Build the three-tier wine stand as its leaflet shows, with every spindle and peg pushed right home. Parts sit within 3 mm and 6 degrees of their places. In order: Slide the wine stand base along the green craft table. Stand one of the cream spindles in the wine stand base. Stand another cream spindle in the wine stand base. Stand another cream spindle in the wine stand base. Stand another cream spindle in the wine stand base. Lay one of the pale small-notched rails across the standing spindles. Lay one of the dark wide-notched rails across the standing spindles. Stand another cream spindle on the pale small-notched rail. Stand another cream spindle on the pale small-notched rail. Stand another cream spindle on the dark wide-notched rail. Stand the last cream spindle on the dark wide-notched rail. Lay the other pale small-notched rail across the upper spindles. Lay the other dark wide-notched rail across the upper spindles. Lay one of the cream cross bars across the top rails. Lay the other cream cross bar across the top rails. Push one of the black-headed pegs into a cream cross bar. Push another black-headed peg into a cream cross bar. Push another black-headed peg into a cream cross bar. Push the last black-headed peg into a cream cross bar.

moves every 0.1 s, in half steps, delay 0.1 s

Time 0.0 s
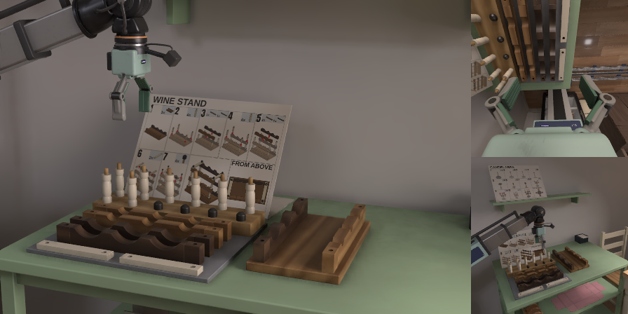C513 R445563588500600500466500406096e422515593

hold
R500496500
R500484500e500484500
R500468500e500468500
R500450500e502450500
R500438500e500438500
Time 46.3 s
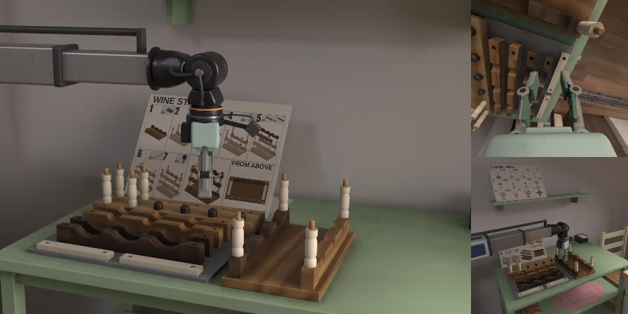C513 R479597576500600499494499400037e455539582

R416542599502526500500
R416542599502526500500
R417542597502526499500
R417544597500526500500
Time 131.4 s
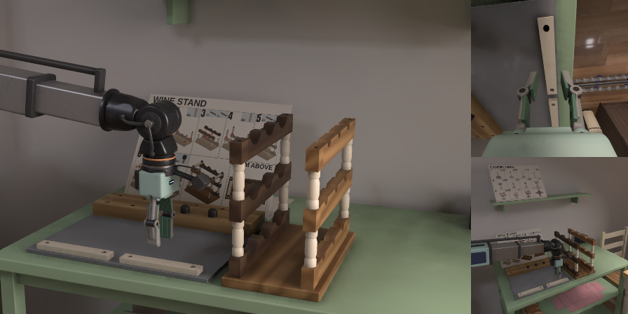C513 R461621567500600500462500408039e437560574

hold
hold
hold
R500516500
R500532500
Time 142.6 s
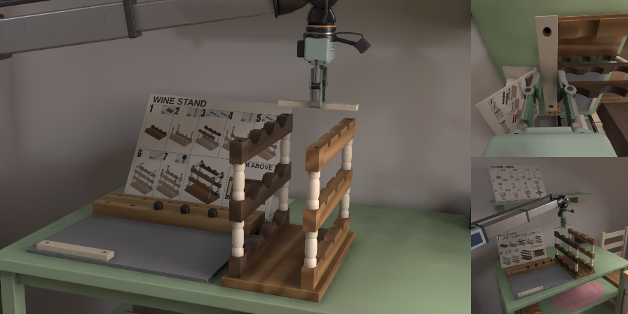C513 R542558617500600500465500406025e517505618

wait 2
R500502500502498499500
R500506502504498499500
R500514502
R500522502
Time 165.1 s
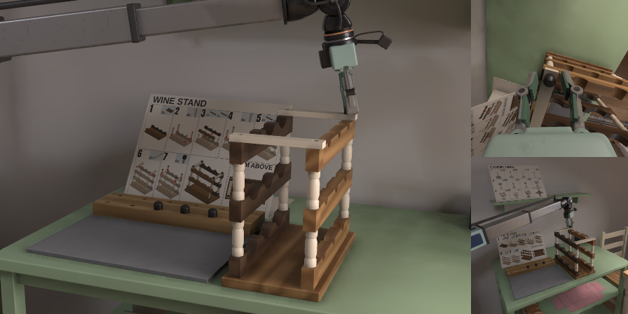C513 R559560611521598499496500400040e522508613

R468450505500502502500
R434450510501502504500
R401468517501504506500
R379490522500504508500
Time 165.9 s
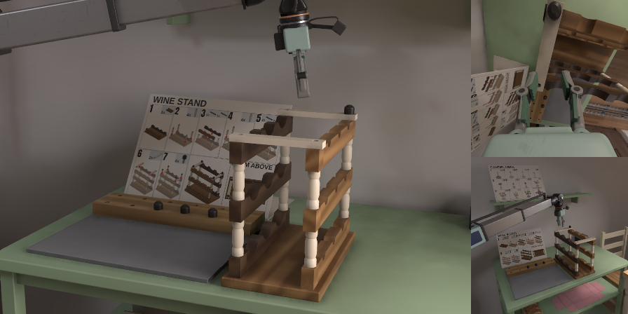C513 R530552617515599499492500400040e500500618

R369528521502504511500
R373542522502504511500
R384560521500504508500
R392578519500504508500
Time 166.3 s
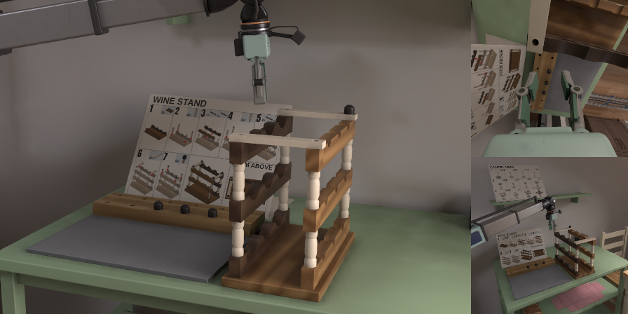C513 R508558620509600499489500401040e480504621

R407594516500504508500
R421608513502504509500
R438618509502504507500
R451624508501504506500
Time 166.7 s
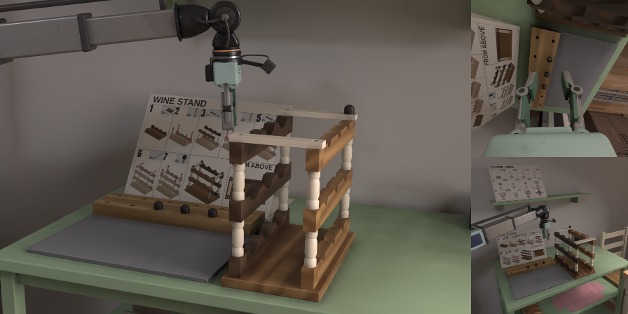C513 R492574623505600499486500401040e466518623

R463628507
R472630505501502504500
R481628503501502504500
R487620501501502504500
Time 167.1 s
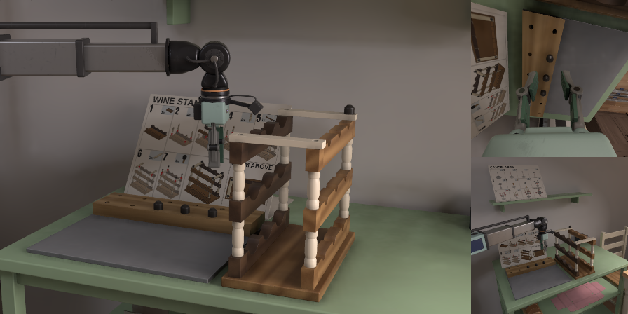C513 R486599625501600500485500401040e460541624

R494598501
R496574501
R498542500
R500520500
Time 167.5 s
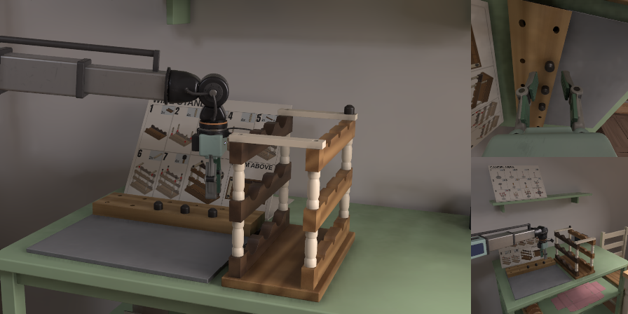C513 R485612625500600500484500401040e460552624

hold
hold
hold
R498518500500502502500
R498536500
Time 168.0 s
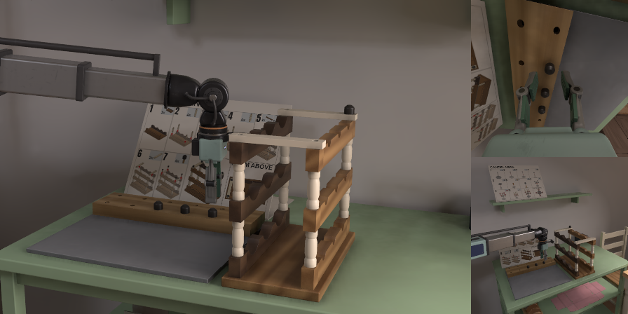C513 R485614625500600500484500401040e460555624

R498548500
R500546500
R500532500
hold
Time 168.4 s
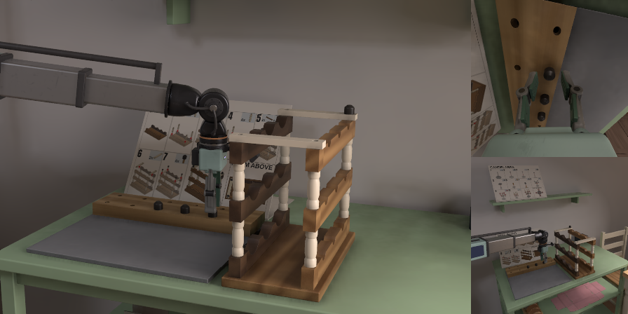C513 R484621625499600500483500401040e460560625

hold
hold
R500500500502500500460
hold
hold
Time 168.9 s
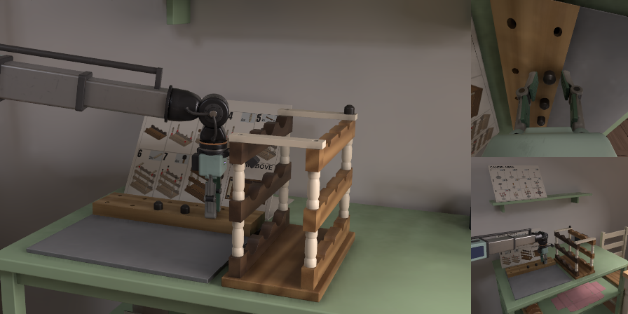C513 R485623625499600500483500401040e460562624

hold
hold
hold
R500496500
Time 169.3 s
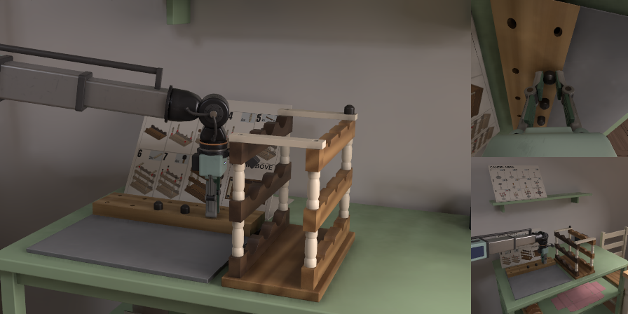C513 R485623625499600501483500401020e460562624

R500480500
R500458500
R500426500
R500400498
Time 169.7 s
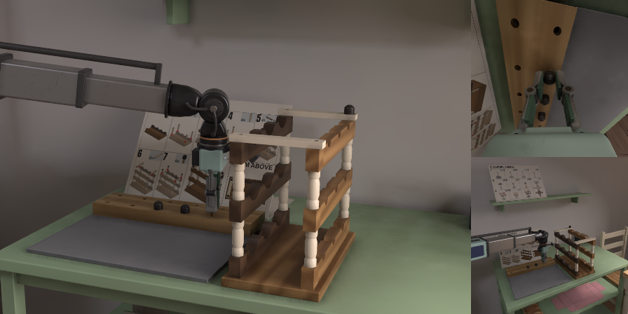C513 R485617625499600501483500401020e460557624

R503380495498502500500
R506370491
R510364486
R511362480
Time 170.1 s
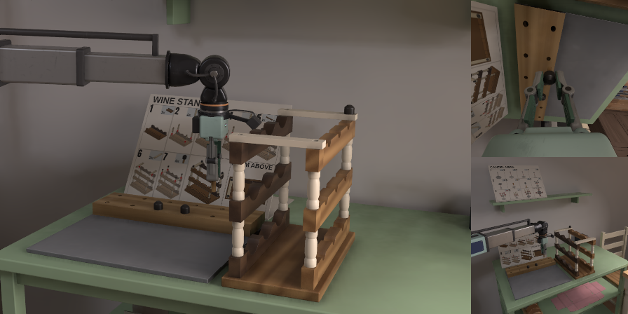C513 R485598624500600500482500402020e460543624

R515364471500502500500
R522368462
R529374449
R536380439500502502500
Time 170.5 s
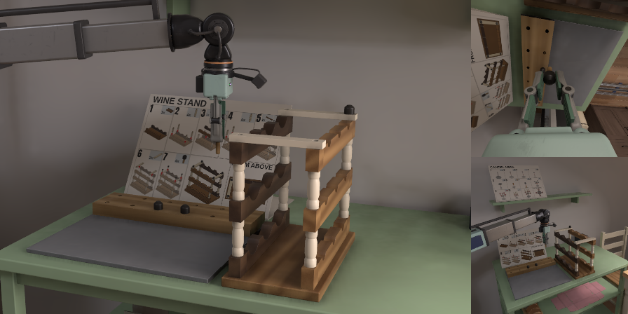C513 R488575619500600500481500402020e463523620

R543390424
R550402413500504500500
R555420402
R559436393
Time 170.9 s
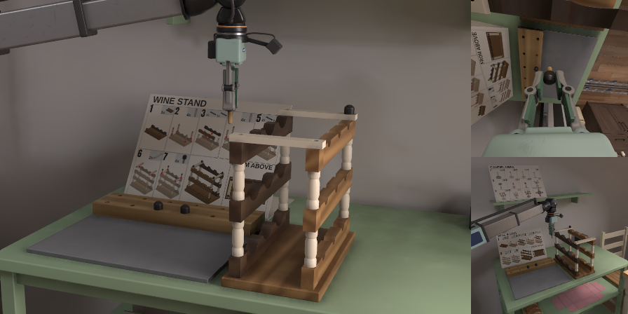C513 R495556606499600500480500402020e470506609

R563456386500502500500
R566468380500504500500
R569480379
R569486377500504500500
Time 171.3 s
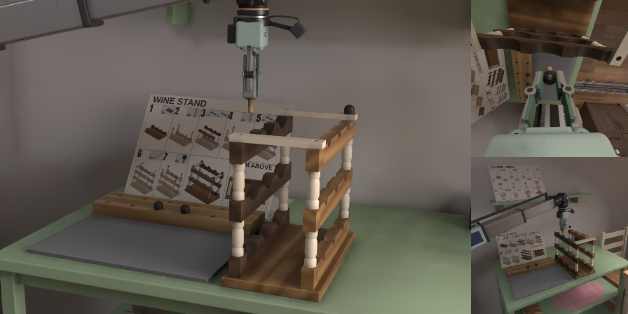C513 R506548586499600500478500402020e481497592

R569492377
R569492377
R569492377498502500500
R569492377498504500500
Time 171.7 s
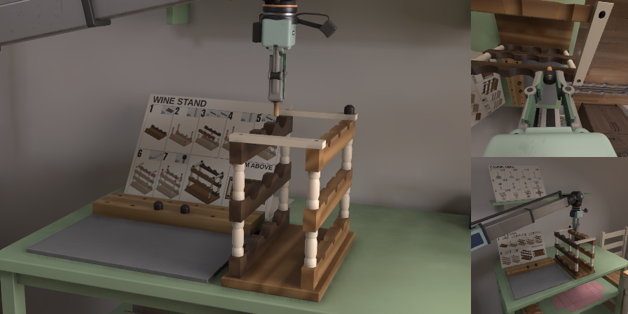C513 R518547565499600501477501403020e493495573

R566496382
R560504389500504500500
R545516416
R530526446
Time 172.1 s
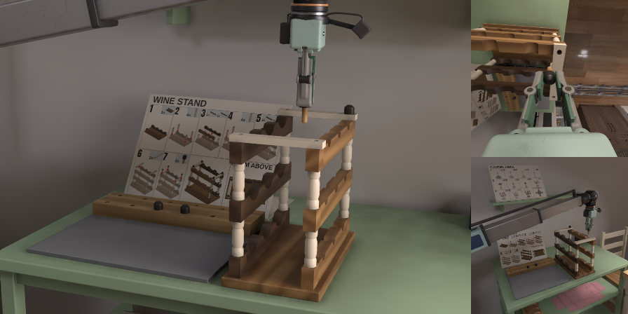C513 R528546545499600500475500403020e505494554

R514524475
hold
hold
hold
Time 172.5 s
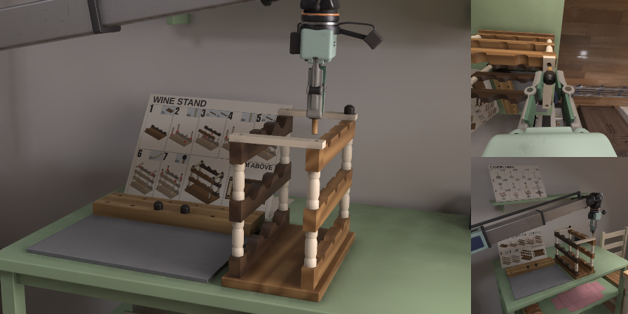C513 R531550540499600500475500403020e508497548

R500500500
hold
R502504500
R504510501
R504518501
R504520501
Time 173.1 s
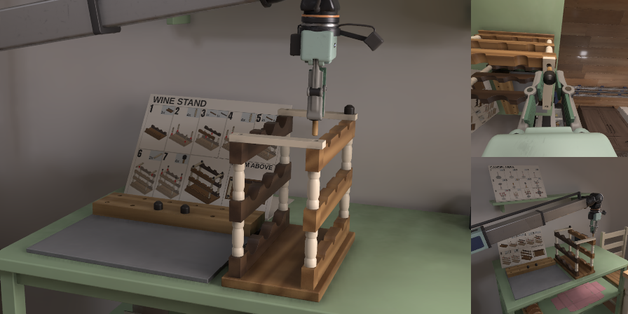C513 R532551540499600500475500403020e509499548

R502524500
R500526500
R500530500
R500532500
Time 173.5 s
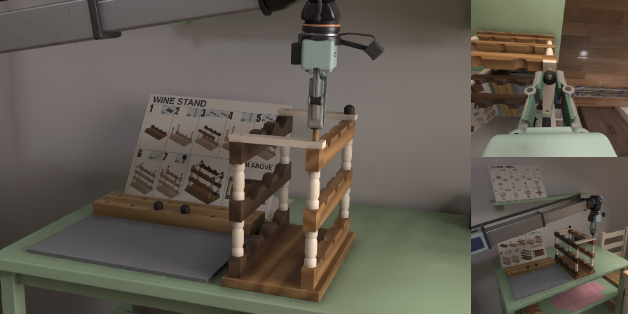C513 R532556540499600500475500403020e509502548

R500528500
R500524500
R500516500
hold
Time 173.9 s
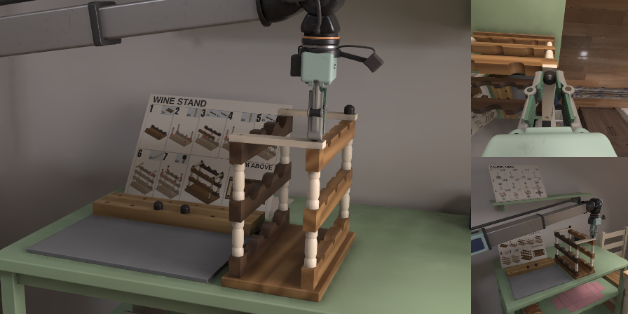C513 R532560540499600500475500403020e509506548

hold
hold
R500504500500500500520
hold
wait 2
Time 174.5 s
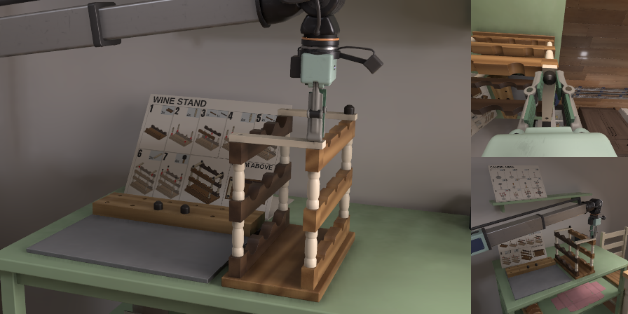C513 R532560540499600500475500403036e509507548

hold
hold
R500490500
R500470500
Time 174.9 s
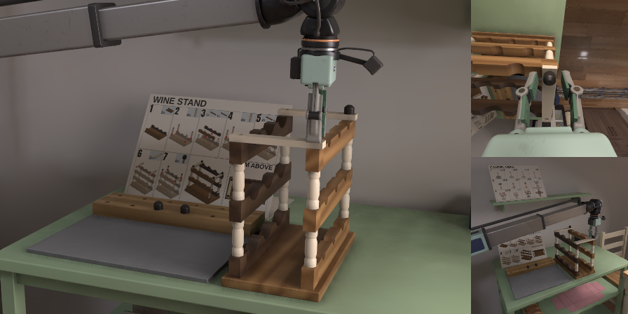C513 R532560540499600500475500403040e509506548

R488454516
R469450542
R447464572500498500500
R432484594
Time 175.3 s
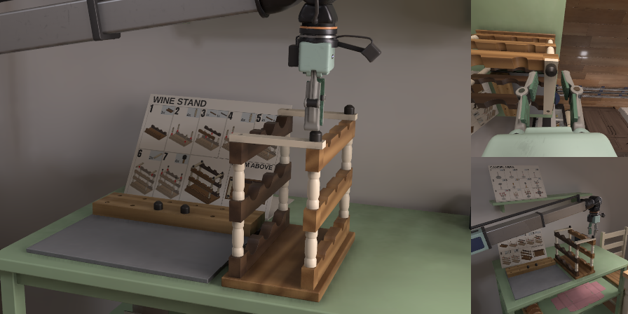C513 R529553544499600500475500403040e505500553

R424502607500496500500
R421512612
R420518614
R420520614500498500500
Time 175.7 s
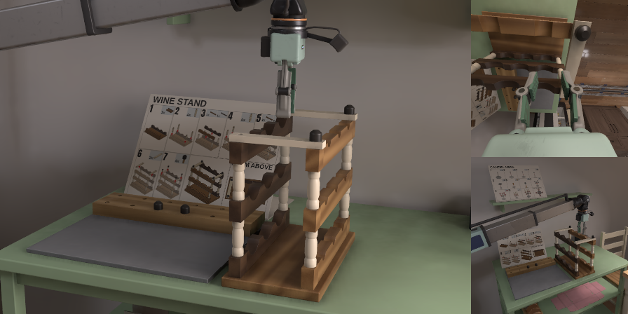C513 R518553560500600500476500403040e495500566

R419520614500496500500
R419520612
R421520612
R421524612502498500500
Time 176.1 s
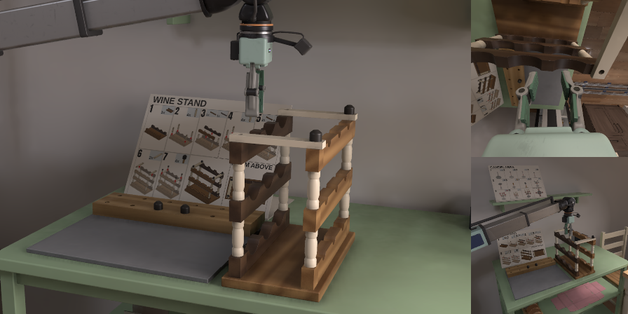C513 R504556579500600500478500402040e480504584

R421528612502496500500
R421534610
R424542607500496500500
R427552606
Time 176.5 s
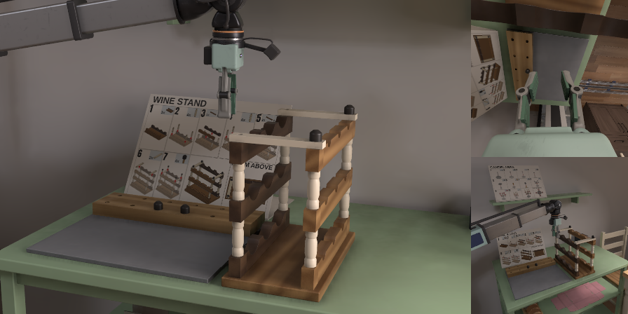C513 R489562601500600500480500402040e463510606

R430566600
R434578593500498500500
R440592584
R449602574502496500500
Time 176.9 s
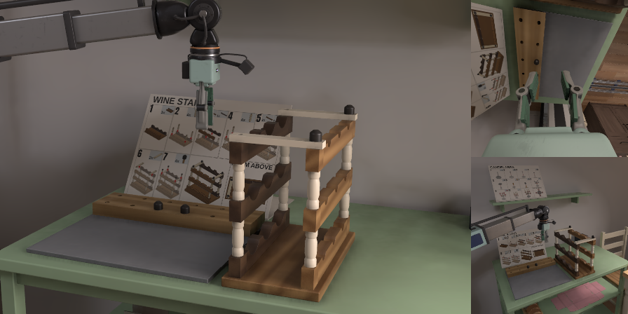C513 R479571616500600500481500402040e454518617

R456614561
R465622551
R473626537500498500500
R481626526
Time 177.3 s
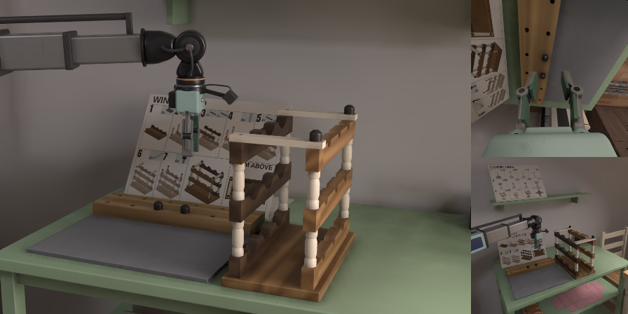C513 R471590627500600500482500402040e446534627

R490612514
R496590507
R499560504
hold
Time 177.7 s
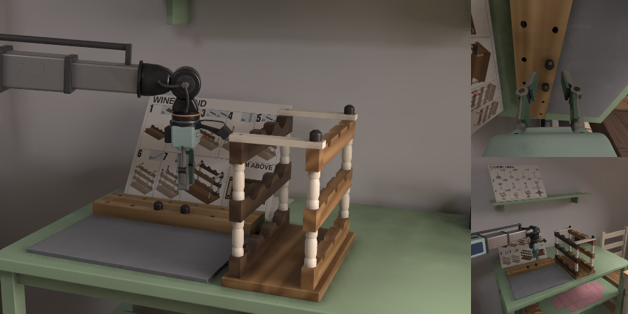C513 R469610631500600500483500401040e444551630

hold
R498502500
hold
hold
R499518498500498500500
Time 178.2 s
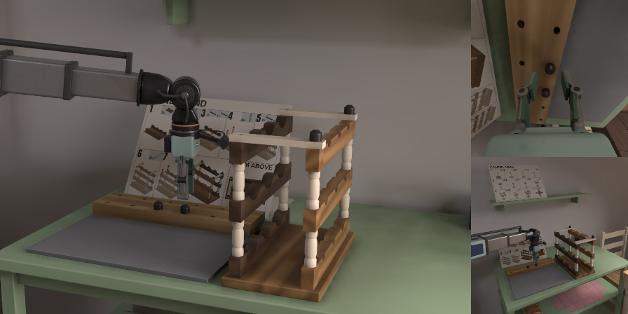C513 R469614631500600500483500401040e444554630

R497536497
R499548498
R500546500
R500532500
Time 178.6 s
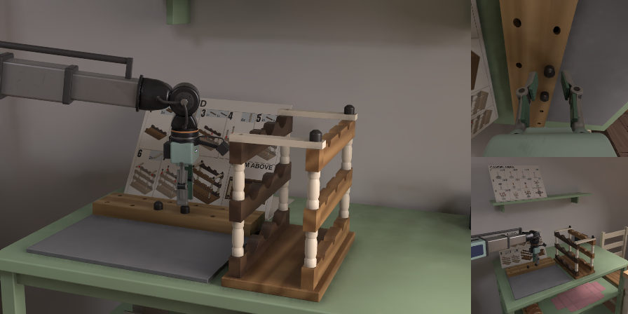C513 R468618631500600500484500401040e443558630

hold
hold
R500502500
hold
hold
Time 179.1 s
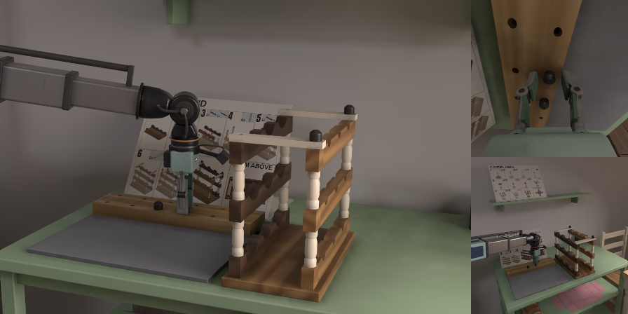C513 R468623631500600500484500401040e444562630

R500500500500500500460
hold
hold
hold
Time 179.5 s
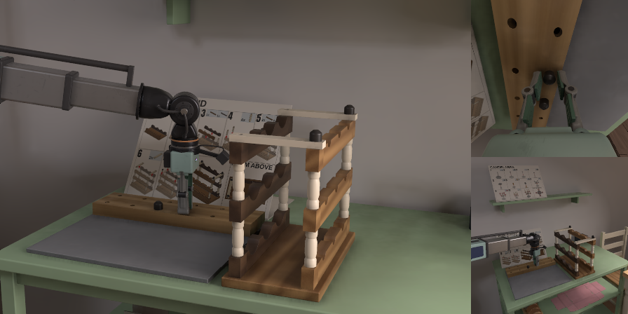C513 R468623631500600500484500401020e444562630

hold
hold
R500490500
R500474500
R502448500
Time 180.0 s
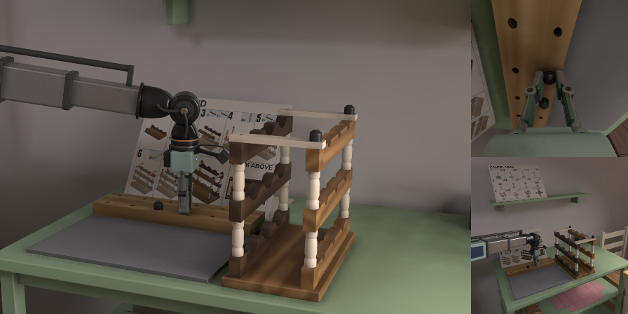C513 R468622631500600500484500401020e444562630

R504420501
R513398499500498500500
R525386498
R540384495500496500500
